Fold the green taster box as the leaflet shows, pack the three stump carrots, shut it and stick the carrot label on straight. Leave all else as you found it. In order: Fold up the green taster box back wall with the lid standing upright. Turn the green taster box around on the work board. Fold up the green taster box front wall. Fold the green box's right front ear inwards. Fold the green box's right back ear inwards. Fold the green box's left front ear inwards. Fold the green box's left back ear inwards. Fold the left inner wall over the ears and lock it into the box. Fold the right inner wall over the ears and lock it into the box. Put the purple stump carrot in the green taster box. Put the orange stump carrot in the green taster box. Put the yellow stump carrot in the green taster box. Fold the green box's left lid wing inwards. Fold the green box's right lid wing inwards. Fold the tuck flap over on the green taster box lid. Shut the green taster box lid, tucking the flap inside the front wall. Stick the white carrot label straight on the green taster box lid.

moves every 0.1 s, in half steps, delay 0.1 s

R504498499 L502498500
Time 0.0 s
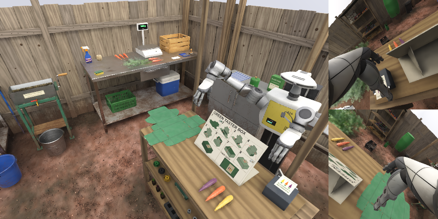C535 R566663510500600500423500436104t509490633i525612635m507613635r489613631e602647608 L649684415500600500577500564104t509510633i525388635m507387635r489387631e736657377

B496500499
B484501498
R505496503 B469502497
B455503495
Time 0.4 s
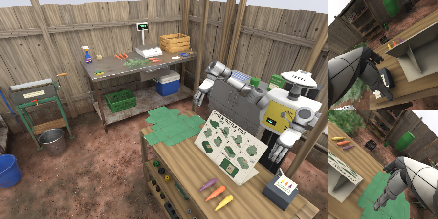C535 R568664512501600501423501436104t509490633i525612635m507613635r489613631e604647610 L650684417501600500577499564104t509510633i525388635m507387635r489387631e738657378

L514492508 B446504494
B442504494
B443504494
B449503494
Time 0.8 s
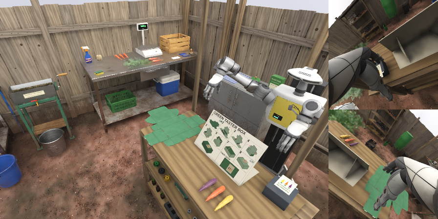C535 R589662530500600500422500438104t509490633i525612635m507613635r489613631e623647624 L669683433500600500578500562104t509510633i525388635m507387635r489387631e753657391

B459502495
B473501497
B488501498
hold
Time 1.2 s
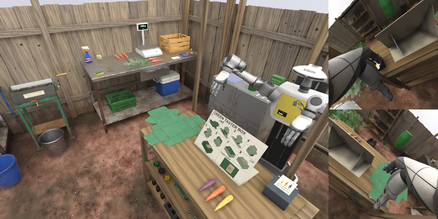C535 R601662541500600500421500439104t509490633i525612635m507613635r489613631e638647636 L680683443500600500579500561104t509510633i525388635m507387635r489387631e765657401

hold
hold
hold
hold
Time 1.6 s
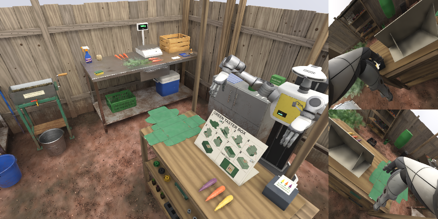C535 R600663540501600500421501439104t509490633i525612635m507613635r489613631e639647636 L679684442501600500579499561104t509510633i525388635m507387635r489387631e765657401

hold
hold
hold
hold
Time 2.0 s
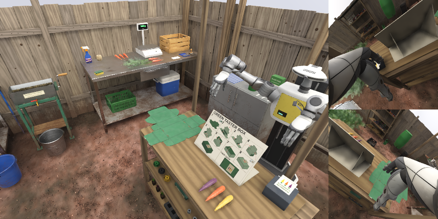C535 R600663540500600500421500439104t509490633i525612635m507613635r489613631e639647637 L679684442500600500579500561104t509510633i525388635m507387635r489387631e765657401

hold
R504498501
hold
Re498494498 L502500500e498500498
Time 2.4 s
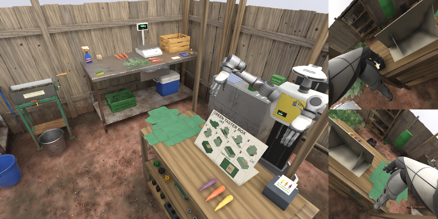C535 R601663541500600500421500439104t509490633i525612635m507613635r489613631e639647637 L680683443500600500579500561104t509510633i525388635m507387635r489387631e765657401

Le498496498
Re498488502 Le499494496
Re498486502 Le499496496
Re501482504 Le499494496
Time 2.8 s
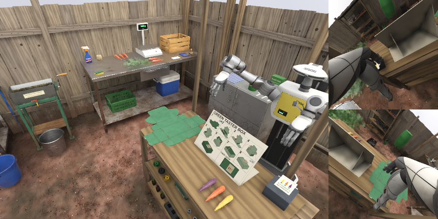C535 R600663540500600500421500439104t509490633i525612635m507613635r489613631e639645637 L679683442500600500579500561104t509510633i525388635m506387635r489387631e766656401

R502500500e501480504 L504502499e499492496
Re501476504 Le499490496
Re501474506 Le499488496
Re501472506 Le499488496
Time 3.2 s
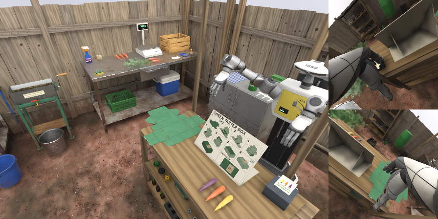C535 R600663540500600500421500439104t509490633i525612635m507613635r489613631e640641639 L680684442500600500579500561104t509510633i525388635m507387635r489387631e766654400

Re501470506 Le499486496
Re501470506 Le499488496
Re499472504 Le497488496
Re499470504 L502500500e497488496
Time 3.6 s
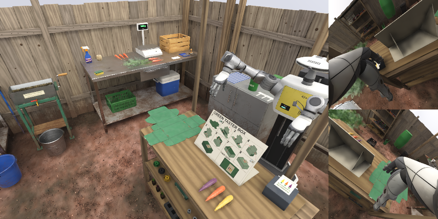C535 R600663540500600500421500439104t509490633i525612635m507613635r489613631e641634641 L680684442500600500579500561104t509510633i525388635m507387635r489387631e766650399

Re499468504 Le499488496
Re498466502 Le499488496
Re498466502 Le500486498
Re498468502 Le500488498
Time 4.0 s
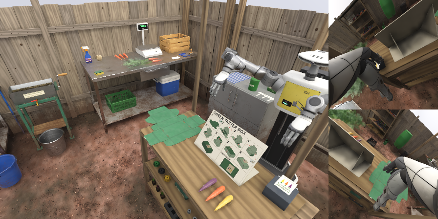C535 R600663540500600500421500439104t509490633i525612635m507613635r489613631e641627642 L679684442500600500579500561104t509510633i525388635m507387635r489387631e766647399

Re496470501 Le500490498
Re496468501 Le500488498
Re496468499 Le500488500
Re496470499 Le500490500
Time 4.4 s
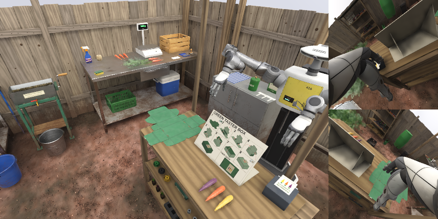C535 R600663540500600500421500439104t509490633i525612635m507613635r489613631e642620643 L679684442501600500579500561104t509510633i525388635m507387635r489387631e766644398

Re494472499 Le500490500
Re493470497 Le500488500
Re493470497 Le500486500
Re493472497 Le500488502
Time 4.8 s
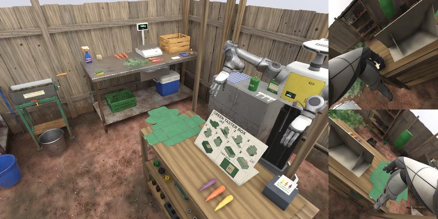C535 R600663540500600500421500439104t509490633i525612635m507613635r489613631e641613644 L679684442500600500579500561104t509510633i525388635m507387635r489387631e766641398

Re493472495 Le500488502
Re493478495 Le500490502
R504496499e493484495 Le500492502
Re493488495 L504496499e500494502
